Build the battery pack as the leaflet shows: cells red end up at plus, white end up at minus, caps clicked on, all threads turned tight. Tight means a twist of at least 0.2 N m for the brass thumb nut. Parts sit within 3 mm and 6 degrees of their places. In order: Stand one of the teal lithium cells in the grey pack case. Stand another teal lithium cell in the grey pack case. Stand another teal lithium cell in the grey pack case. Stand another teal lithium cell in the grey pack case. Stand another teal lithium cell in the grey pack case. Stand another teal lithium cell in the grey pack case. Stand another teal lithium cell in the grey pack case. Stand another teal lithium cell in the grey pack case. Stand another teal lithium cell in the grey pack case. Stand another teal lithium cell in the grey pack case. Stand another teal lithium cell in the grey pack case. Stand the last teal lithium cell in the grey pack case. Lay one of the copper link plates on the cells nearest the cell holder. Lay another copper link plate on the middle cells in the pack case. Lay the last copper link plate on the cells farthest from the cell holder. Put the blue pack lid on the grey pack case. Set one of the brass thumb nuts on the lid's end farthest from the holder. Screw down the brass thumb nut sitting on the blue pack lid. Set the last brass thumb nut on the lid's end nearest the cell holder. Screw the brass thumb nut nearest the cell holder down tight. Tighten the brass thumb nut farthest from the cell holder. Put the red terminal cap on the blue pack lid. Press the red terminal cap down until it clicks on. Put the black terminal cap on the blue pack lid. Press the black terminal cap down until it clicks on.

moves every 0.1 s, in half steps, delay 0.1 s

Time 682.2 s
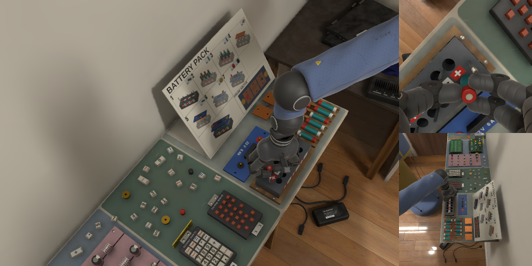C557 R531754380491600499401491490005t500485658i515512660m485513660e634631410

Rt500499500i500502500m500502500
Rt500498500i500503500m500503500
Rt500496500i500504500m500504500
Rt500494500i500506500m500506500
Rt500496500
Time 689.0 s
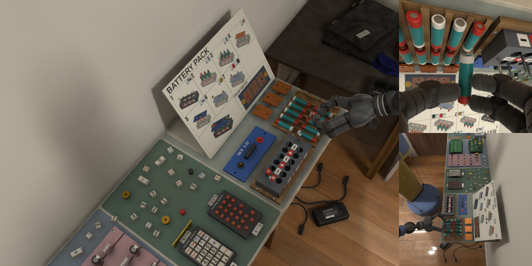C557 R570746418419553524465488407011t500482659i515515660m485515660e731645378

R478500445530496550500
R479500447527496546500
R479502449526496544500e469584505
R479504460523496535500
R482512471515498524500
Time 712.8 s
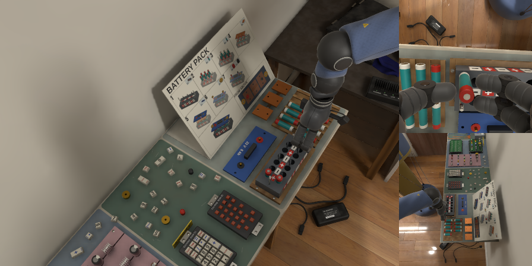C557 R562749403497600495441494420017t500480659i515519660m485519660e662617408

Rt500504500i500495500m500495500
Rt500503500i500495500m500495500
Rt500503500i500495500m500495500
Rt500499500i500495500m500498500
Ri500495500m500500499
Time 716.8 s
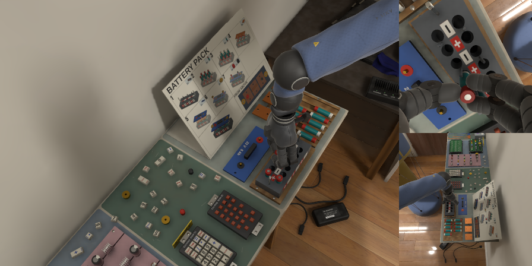C557 R537750390499600493530494405005t500484659i515510660m485513660e631612408

R499530497502500501500e495522503
R501524496
hold
hold
R499496497
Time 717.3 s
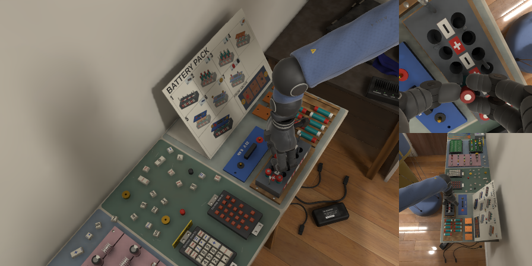C557 R537755390499600494530494405005t500484659i515510660m485512660e630615409

Rt500503499i500499500m500496498
Rt500501499m500499499
Rt500499500i500501500m500501500
Rt500498500i500502500m500502500
Rt500497500i500504500m500503500
Rt500496500i500505500m500504500
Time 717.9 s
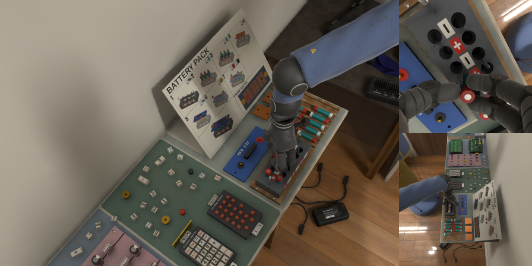C557 R537755390499600494530494405009t500482659i515511660m485514660e630615409

Rt500495500i500509500m500506500
Rt500498500i500507500
Rm500503500
hold
R499494497
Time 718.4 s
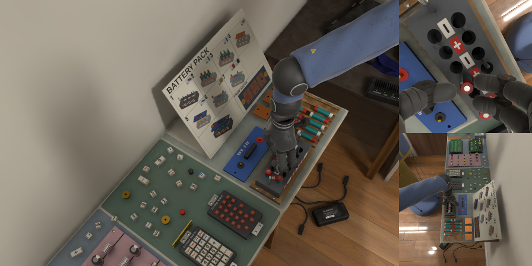C557 R537755390499600494530494405020t500478659i515520660m485520660e630615409

R501472498
R503450503500502500500
R515448518498510499500
R531456535496520499500
R547472555496530499500e557492499
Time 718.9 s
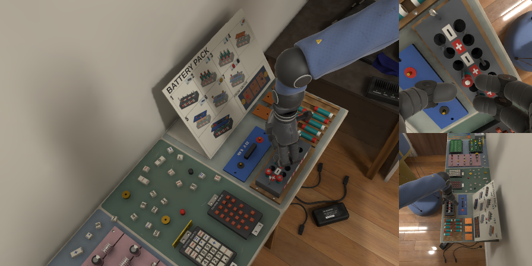C557 R540746393499600493525494403020t500478659i515520660m485521660e638609408

R560486568496536499500e570500499
R565492573494538498500e570512499
R564492575494540498500e572514498
R564494575496540499500e566514496
R564500575496540499500e564518495
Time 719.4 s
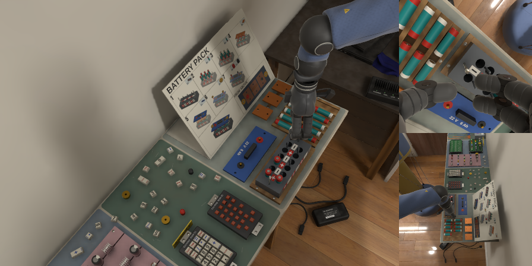C557 R556743413497599489490489401020t500478659i515520660m485521660e658610408

R564506575496540499500e558522496
R564514575496540499500e552526496
R563528571496538501500e545534496
R557540564497534501500
R547546555500528500500
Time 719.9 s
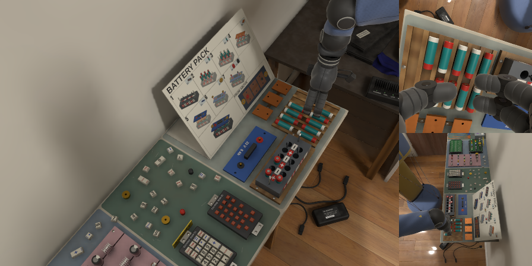C557 R574748434492599486454484413020t500478659i515520660m485521660e672618406

R539546542500522500500
R524540524500514500500
R511530512500508500500
R501514503
hold
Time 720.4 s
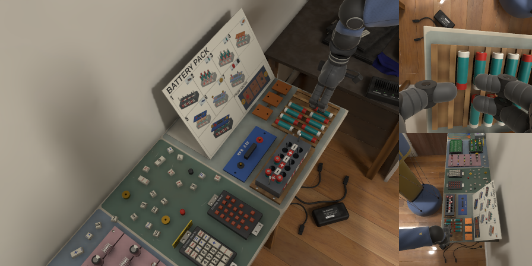C557 R581759443490598485442482421020t500478659i515520660m485521660e674625406

hold
R501496498
hold
hold
R497518495
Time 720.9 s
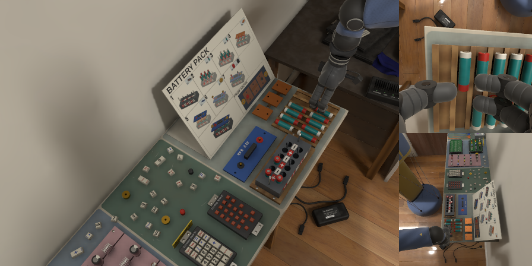C557 R581760443490598486442483421020t500478659i515520660m485521660e675625406

R497538495500502500500e488526505
R499542496e488526505
R499530497e490518505
R499514496e493514502
hold
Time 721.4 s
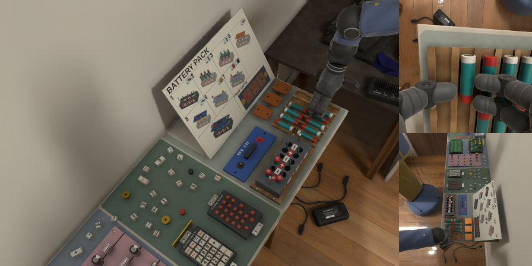C557 R581768443490598486441482421020t500478659i515520660m485520660e673629407

hold
R499500497
hold
hold
Ri500501502
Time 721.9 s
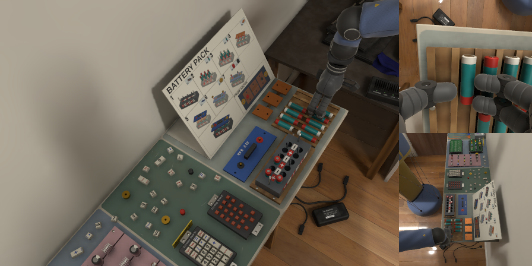C557 R581768443489598486441482421020t500478659i515520659m485520660e673630407

Rt500507500i500496501m500496501
Rt500506500
Ri500496500m500495500
Rt500504499i500501500m500495500
Rt500500499i500499500m500499500
Rt500503497i500497499m500497498
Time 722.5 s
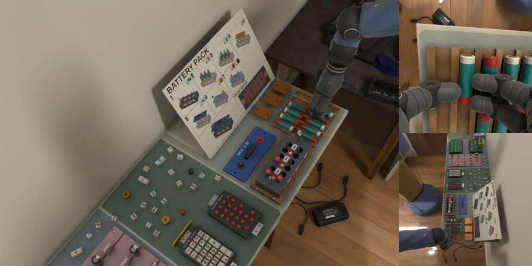C557 R581768443489598486441482421011t500483659i515517660m485516661e673630407

Rt500505496i500495498m500495497
Rm500496498
Rt500506497m500495498
hold
R499496497
R499494497
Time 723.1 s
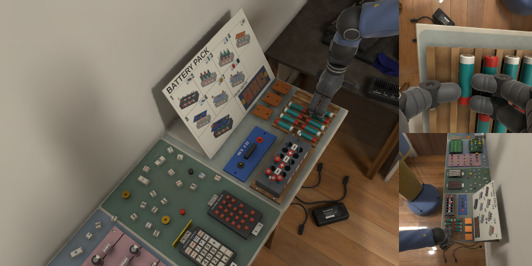C557 R581769443489598486441482421011t500483659i515516659m485516660e673630407

R499478497502500501500
R499454496
R496440486508500509500
R491444470514498521500
R488454458521496534500e613492463
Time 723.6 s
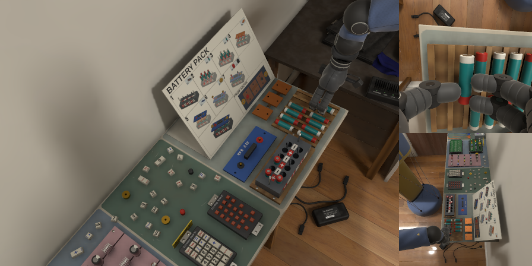C557 R580758440482598492443483420011t500483659i515516660m485516660e684626404

R484464451526494544500e627506450
R480472445528494549500
R479474441532494552500
R479474441533494555500
R477478440532494557500
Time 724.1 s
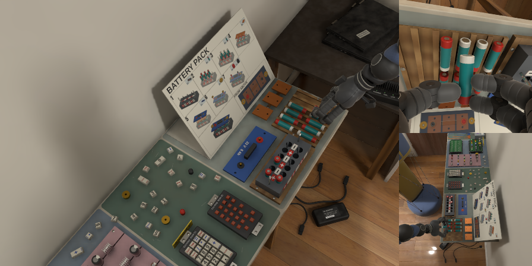C557 R574751428446583512454483413011t500483659i515516660m485516660e712630392

R479484441532494557500
R482490446532494552500e566568444
R482492450530494550500
R480496450530494550500
R480498450530496550500
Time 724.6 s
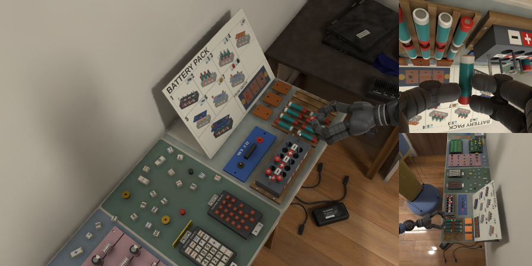C557 R567746414414545526466489407011t500483659i515516660m485516660e732648377

R482500452529496547500
R482500457526496542500
R484506464523496535500e464574507
R485512474515498526500
R488510486510500516500
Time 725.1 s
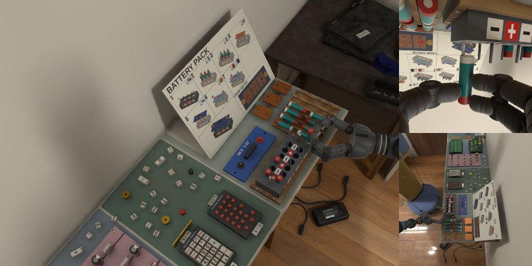C557 R562746403404504528472499404011t500483659i515516660m485516660e727671376

R495504490
hold
hold
hold
R498504499
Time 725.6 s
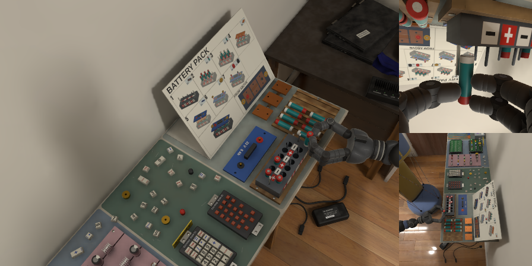C557 R562747402404500528472500404011t500483659i515516660m485516660e725674376

R499510497
R499510497
R499506497
R499502497
hold
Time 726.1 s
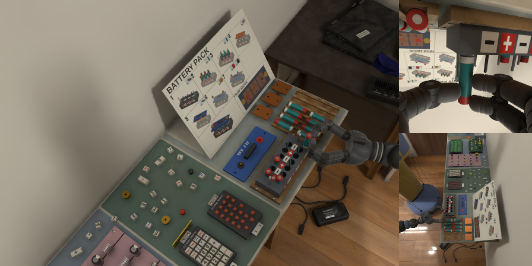C557 R562749403404500528472500404011t500483659i515516660m485516660e724675376

hold
Rt500505498i500496499m500496498
Rt500502499i500499499m500499499
Rt500499500i500501500m500501500
Rt500498500i500503500m500502500
Rt500496500i500504500m500504500
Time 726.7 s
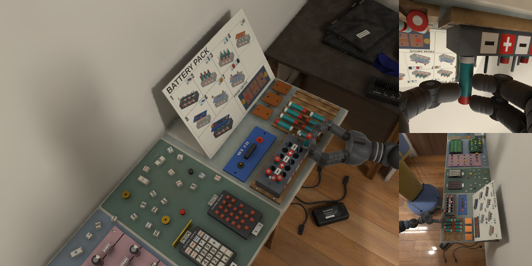C557 R562749403404500528472500404012t500482659i515516660m485516660e724675376

Rt500494500i500505500m500506500
Ri500504500
hold
Rm500501500
hold
R499496496501500498500
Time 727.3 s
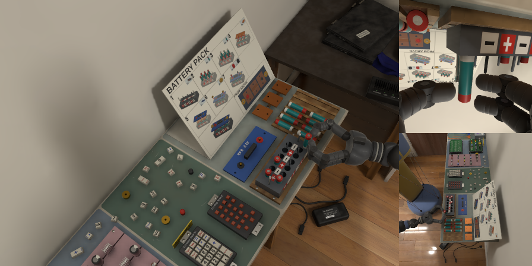C557 R562749403404500528472500404023t500476659i515522660m485522660e724675376

R506492494496502492500
R514488494491502482500
R513484494483504469500
R508482494477506459500
R504480495475506454500e525414502
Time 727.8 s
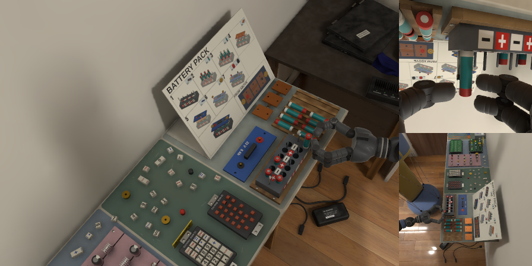C557 R564748402407519530469496405024t500476659i515522660m485522660e730667374

R501482496475506454500e511414512
R499484497475506454500
R494484498475506454500
R492484499475506454500
R491484503475506452500
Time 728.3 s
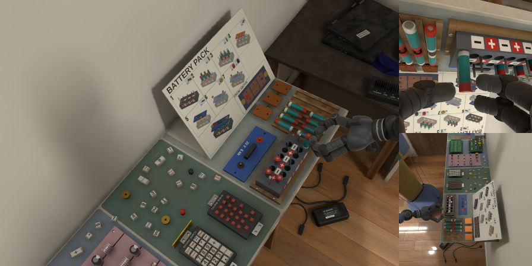C557 R565745401428564526459490409024t500476659i515522660m485522660e727644381

R486488504474508450500
R484492505472508449500
R484494505473508447500e360448575
R486498504473508447500e355466565
R485504501472508449500e344460559
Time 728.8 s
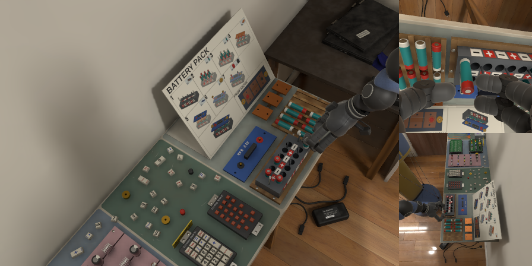C557 R564744403465593511448490415024t500476659i515522660m485522660e695628400

R487508502473508452500
R487506502478508457500
R490516497484504470500
R493518496491502482500
R497512495
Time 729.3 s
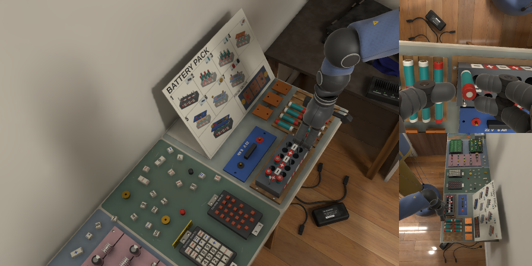C557 R563749403495600496441494419024t500476659i515522660m485522660e667622408

hold
hold
hold
hold
R497498497
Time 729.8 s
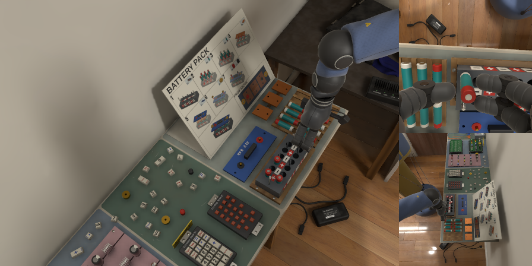C557 R562749403496600495441494419024t500476659i515522660m485522660e665623408

R494498498
hold
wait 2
Rt500506500i500495500m500495500
hold
Ri500495500m500495500
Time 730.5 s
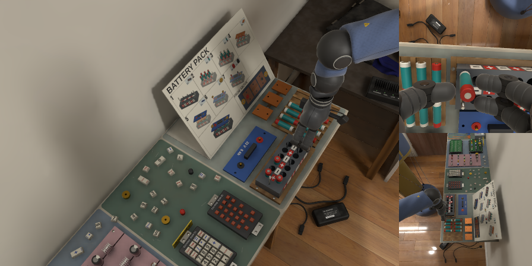C557 R562749403496600495441494419022t500477659i515521660m485521660e664623408

Rt500503500i500495500m500495500
Rt500503500i500495500m500495500
Rt500503499i500495500m500495500
Rt500499499i500501500m500495500
Rt500500499i500499500m500499500
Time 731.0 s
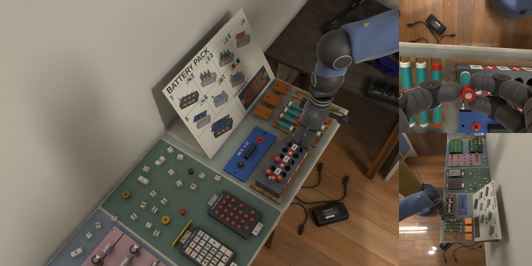C557 R562749403496600495441494419008t500483659i515514660m485514660e664623408

Rt500503499i500498499m500499499
Rt500505498i500496498m500498498
hold
R499496497t500504498i500496498m500497498
R499494497m500497499
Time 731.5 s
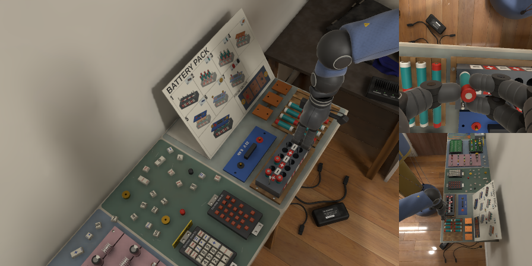C557 R562749403496600495441494419006t500484658i515513660m485512659e664623408

hold
R499482496
R499458496
R496442494500504500500
R490438491500512500500e501466496
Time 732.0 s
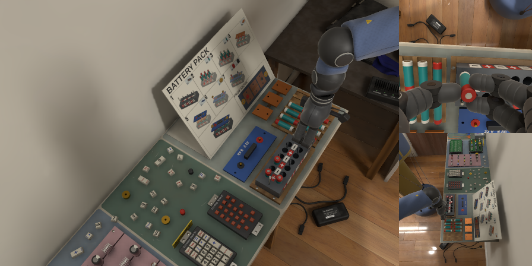C557 R562744403496600495441494420006t500484658i515513660m485511660e666619407

R485452481498522499500
R476476469498536499500t500505498i500495498
R469494461500548500500t500505497m500497499
R460498454499558502500t500506497i500494498
R460498449497562501500m500496498e473516506
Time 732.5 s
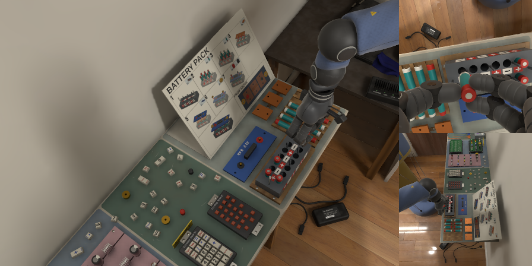C557 R557736397495600496421494438006t500484658i515513660m485511660e663617408

R461498450497560501500e471512505
R464500455499554502500i500494497e469516505
R470506463499546502500e475520505
R479520474499532502500
R490542484499516502500
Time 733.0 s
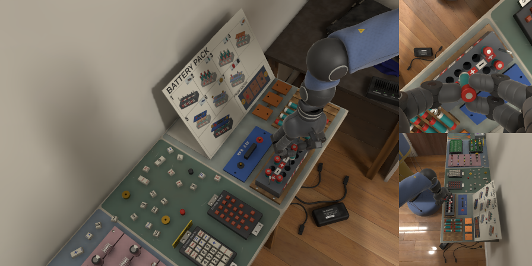C557 R546737385492600499401492490005t500485658i515513660m485511660e652622409

R496548492500508500500
R499540496500502500500
R499524497
R499508497
hold
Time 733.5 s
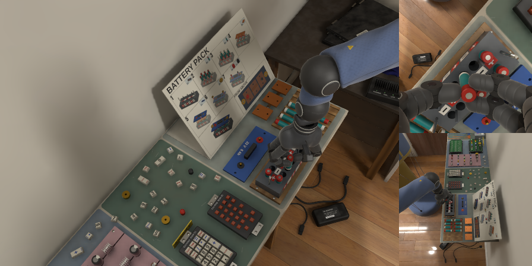C557 R546748384492600499400492495005t500485658i515513660m485511660e651629410

hold
hold
R499500502497500501500
R499502504496500501500
R499504502
R499504497
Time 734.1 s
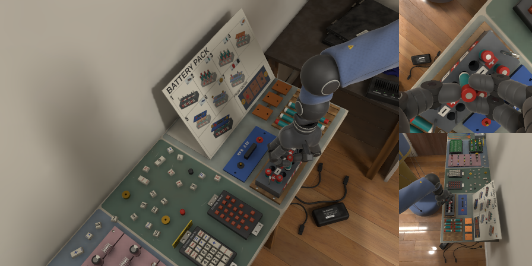C557 R546748385491600497401491495005t500485658i515513660m485511660e652630410

R499504496
R499506497
R499512497e502508501
R499518497e500512500
R499520497e501514503
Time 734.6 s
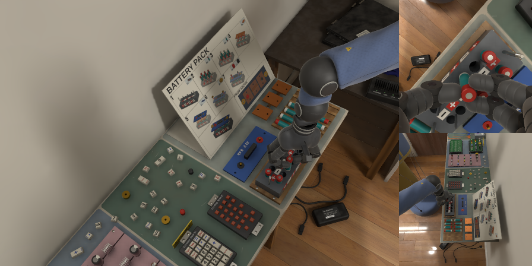C557 R546751385491600497401491495005t500485658i515513660m485511660e652631410

R501518498e501512503
R501508498e504510501
Re506510502
Ri500493496m500497499
hold
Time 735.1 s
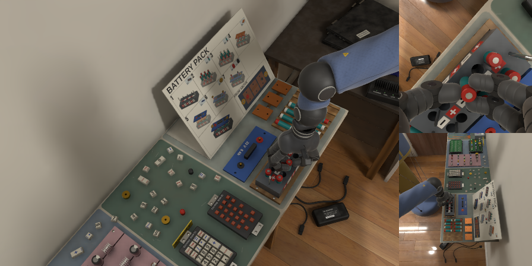C557 R546755385491600497401491495005t500485658i515513660m485511659e651633410

Rt500504498i500495498m500498500
Rt500501499i500498499m500499499
R499498497t500499500i500501500m500501500
Rt500498500i500502500m500502500
Rt500497500i500504500m500504500
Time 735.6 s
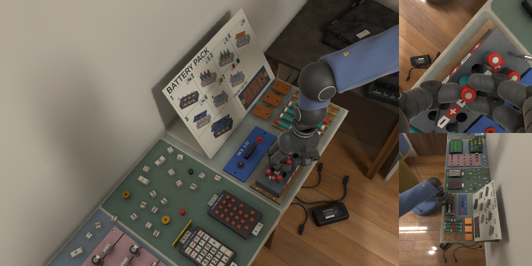C557 R546755385491600497401491495007t500483659i515514660m485512660e651633410

Rt500496500i500504500m500505500
Rt500495500i500506500m500508500
Rt500497500i500504500m500506500
Rt500499500m500503500
Rm500501500
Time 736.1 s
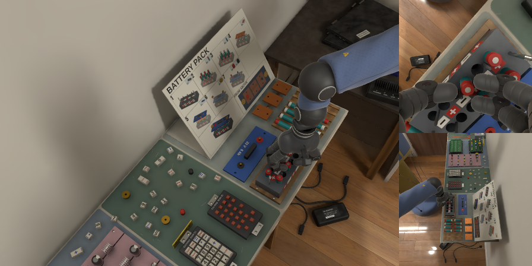C557 R546755385491600497401491495019t500478659i515520660m485519660e651633410

R499494497
R499474497
R499452502500498500500
R507448519500490500500
R514456540499482502500
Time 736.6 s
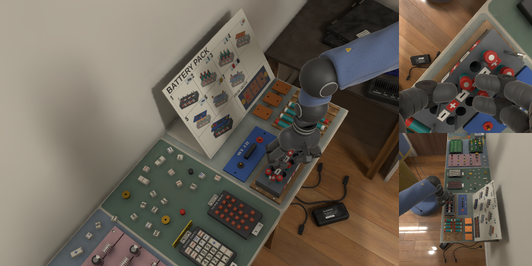C557 R546748386491600497401491493020t500478659i515520660m485520660e654629410

R520470563499474502500e544474495
R525484579501466503500e540480494
R526490588501464504500e538488493
R530494589499462504500
R530496589501462503500
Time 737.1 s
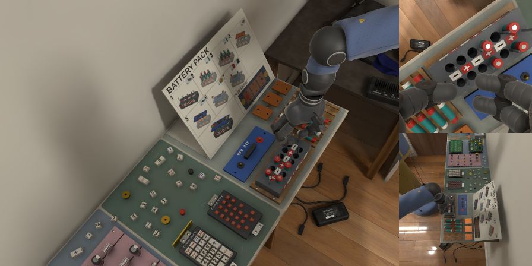C557 R552743406489599494407488465020t500478659i515520660m485520660e664623408

R530500589501462503500
R530506591501462504500
R528514589501462504500e500498500
R528528584501464503500e489500503
R526540577501466503500
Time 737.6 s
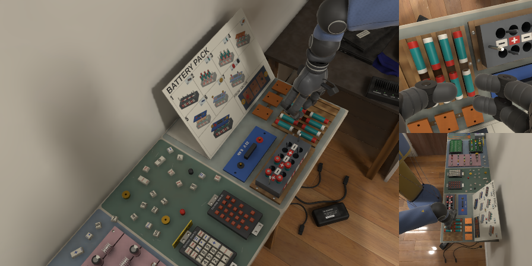C557 R560746431489599488426484435020t500478659i515520660m485520660e665622408

R522548562501472503500
R516544547502480501500
R510538528502488501500
R503528511502494501500
R502516501
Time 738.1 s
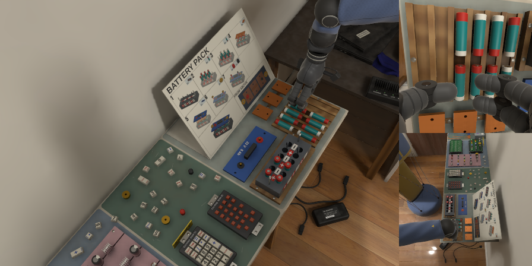C557 R565758445490598485441482421020t500478659i515520660m485520660e661628409

hold
hold
hold
R497518497
R497538495500498500500
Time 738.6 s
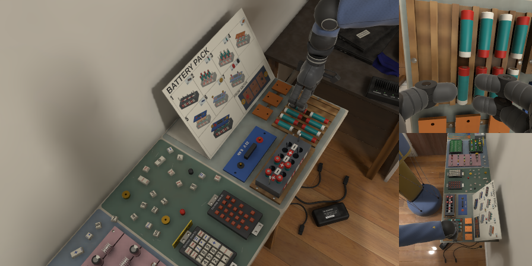C557 R565760445490598486441482421020t500478659i515520660m485520660e660629409

R497542495
R497532497
R499514497
hold
R499502496503500499500
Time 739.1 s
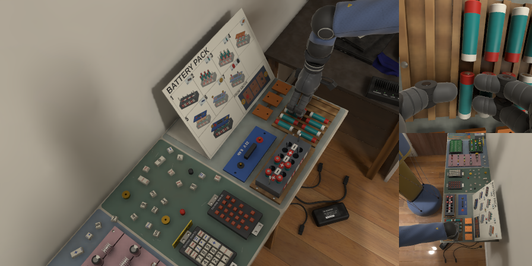C557 R565768445490598485442482420019t500478659i515520659m485520659e659634409

Rm500501501
hold
hold
R499500496i500502501
R499498496m500501502e492496504
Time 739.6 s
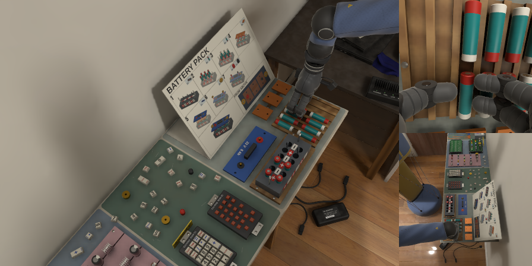C557 R565768445490598486442483420019t500478659i515520659m485520659e659634409

Ri500502502e493500502
hold
hold
Rt500505500i500496500m500495500
Ri500495500
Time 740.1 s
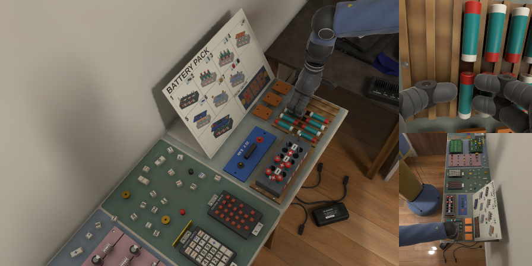C557 R565768445490598486442483420018t500479659i515519660m485519660e658633409

Rt500505500i500495500m500495500
Rt500504500i500495500m500495500
Rt500499500i500499500m500499500
Rt500501498i500498499m500498499
Rt500504497i500497498m500496498
